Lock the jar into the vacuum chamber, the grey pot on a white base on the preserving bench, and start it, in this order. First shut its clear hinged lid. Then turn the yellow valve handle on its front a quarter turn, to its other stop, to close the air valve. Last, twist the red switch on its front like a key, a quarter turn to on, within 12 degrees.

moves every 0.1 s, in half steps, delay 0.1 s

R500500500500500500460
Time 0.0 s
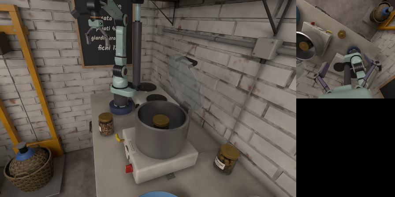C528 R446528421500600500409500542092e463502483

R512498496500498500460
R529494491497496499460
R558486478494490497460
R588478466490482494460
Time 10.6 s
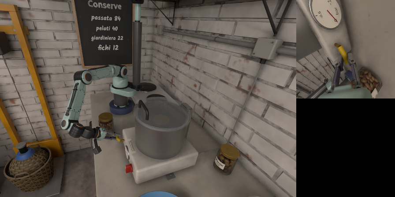C528 R467632389569556546446582482013e427564412

R501480497542534518500
R502472495557546526500
R503468489571556530500
R506470481580562534500
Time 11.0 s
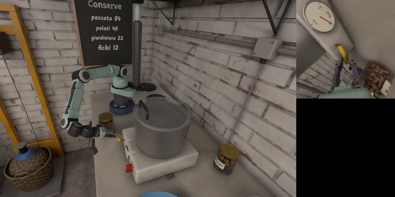C528 R467629388571553546434573518014e423564414

R507474476588566537500
R508478473592566539500
R509484470590562540500
R508488473583556537500
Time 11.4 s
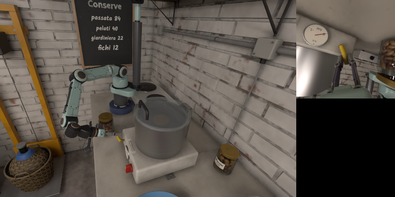C528 R469625384577546544439535571014e419567417

R506494477569544531500
R504496482553534522500
R502498487535522515500
R501498493521514509500
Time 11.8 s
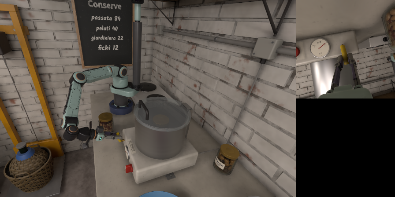C528 R470624380580543543453498588014e419570417

hold
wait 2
R500500500500500500500
hold
hold
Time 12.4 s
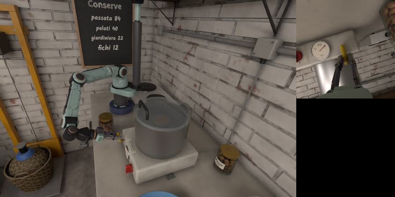C528 R470624380580542542456495590014e418570417

hold
R500500500500500500500
hold
hold
hold
R500500500503500501518
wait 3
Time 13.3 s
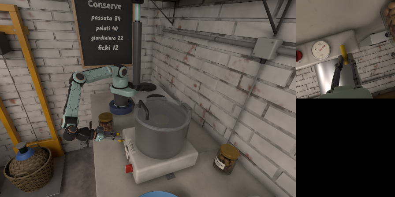C528 R470624380581542542456495590016e418570417

hold
R500500500500500500500
hold
R490494494501500502500
R479486482502500504500
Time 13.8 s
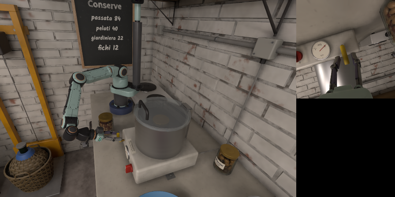C528 R470624380581542542456494590032e418570417

R475486454501510502500
R483496425499522498496
R501516397496538493500
R521536382494550492500
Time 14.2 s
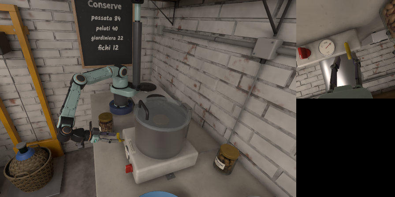C528 R467623369584542533466494594028e421576415

R540550376493556490500
R551558379493556490500
R562554408495544491500
R564546443497530495500
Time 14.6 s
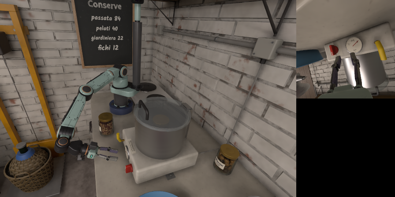C528 R473630352592538507492499600028e431590411

R556532474497516499500
R542520489
R523510497
hold
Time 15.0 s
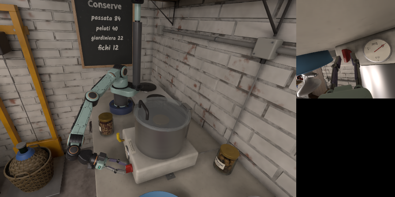C528 R483636347593537498502500600028e434592410

hold
hold
R500500500500500500472
hold
hold
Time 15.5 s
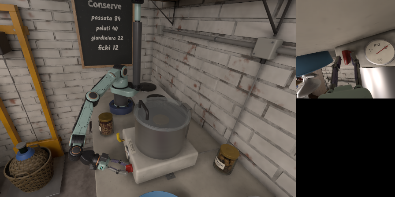C528 R483636347593537498502500600028e435592410

hold
hold
hold
R500500500502502499500
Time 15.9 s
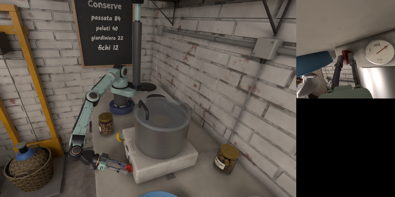C528 R483636347593537498502500600015e435592410

R500500500511506494500
R500500500524512489500
R500502500545522483500
R500502500562528476500
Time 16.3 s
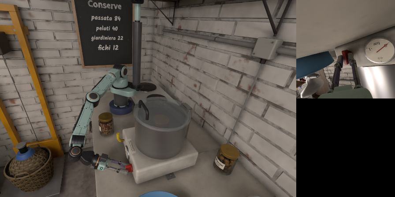C528 R483636347594534497507489599016e435594411

R499502498578532472500
R497502499588534469500
R497502499596532471500
R495500498599530474500
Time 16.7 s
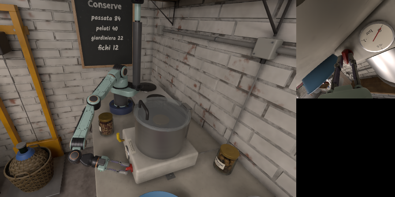C528 R483637347598519492518436575015e435599412

R497502499601526477500
R499502498601522480500
R502502499595520483500e503504501
R502502499588516487500e502500499
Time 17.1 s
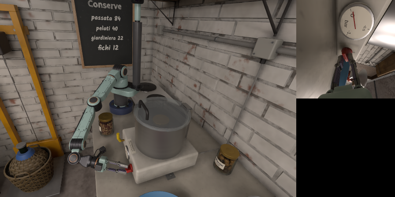C528 R482637347598513489516406531013e437600412

R504500500572512491500
R504500500555508493500
R504500500534504495500
hold
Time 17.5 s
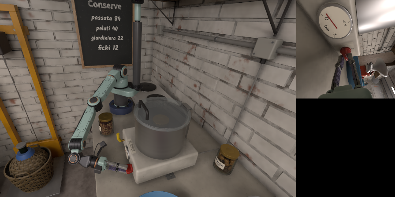C528 R482637347598513488512401494013e437600412

hold
hold
R500500500500500500500
hold
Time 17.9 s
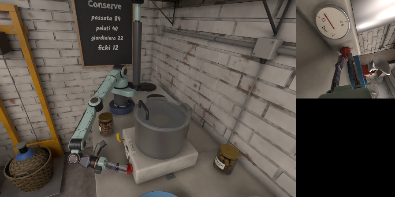C528 R482637347598513488512401493012e438600412

hold
hold
hold
hold
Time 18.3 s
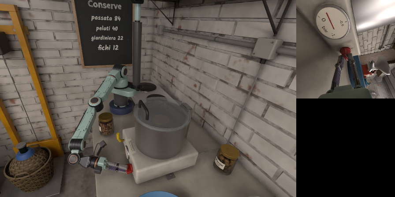C528 R482637347598512488512401494012e438600412

hold
hold
hold
R500500500500500500514
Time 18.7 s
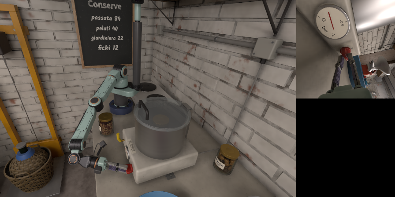C528 R482637347598512488512401494012e438600412

hold
hold
hold
hold
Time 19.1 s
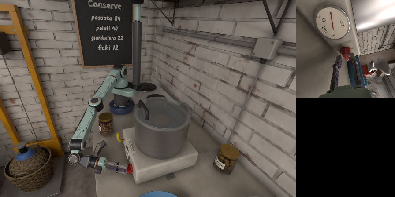C528 R482637347598512488512401493027e438600412

hold
R496500500501500502500
R486498503504500503500
R470488503
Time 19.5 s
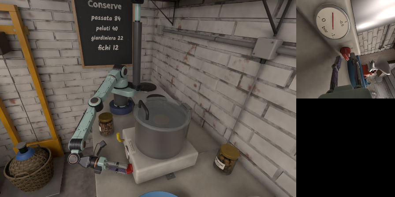C528 R480637347598513488513401492027e438600412

R451470501
R444444494500500500540
R457418484500500500540
R476404477500500500540
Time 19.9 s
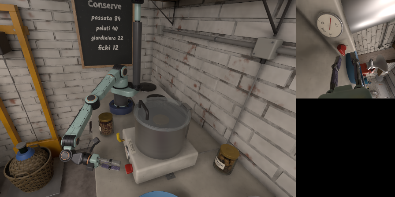C528 R473629346598514488513401492039e433595412

R491406475500500500540
R495422478500500500535
R496442484
R495464491
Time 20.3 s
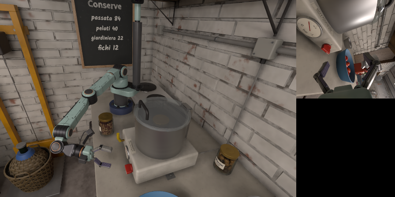C528 R471614342598514488513401492092e433587410

R498482496
hold
hold
hold
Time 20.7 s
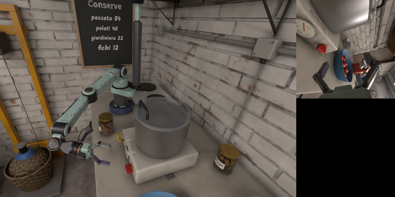C528 R471612341598514488513401492092e433586410

hold
hold
hold
hold
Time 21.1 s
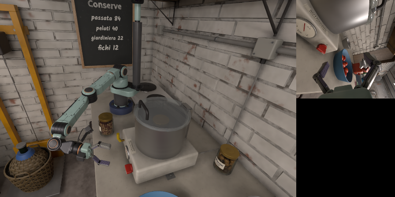C528 R471613341598514488513401492092e433586410

hold
hold
hold
hold
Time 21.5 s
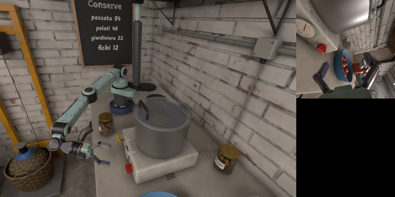C528 R471613341598514488513401492092e433586410

hold
hold
hold
hold
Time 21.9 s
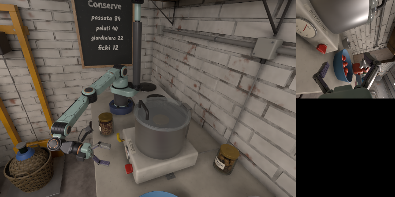C528 R471613341598514488513401492092e433586410

hold
hold
hold
hold
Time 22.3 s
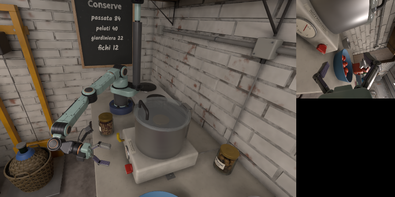C528 R471613341598514488513401492092e433586410

done
